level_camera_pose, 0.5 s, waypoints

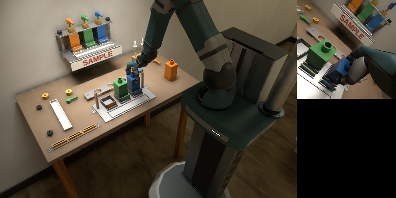R -74 776 1019, -3 100 -2, -62 0 78, 52, tips 17 10 124, 22 77 125, 4 77 125. Base. Camera 1720, 1 67 74, 100 -2 0
R482694505497600498438500578052t500500500i500500500m500500500 B500500500

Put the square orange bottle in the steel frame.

R480686502498600498438500578086t498486500i500519500m500519500 B501500500
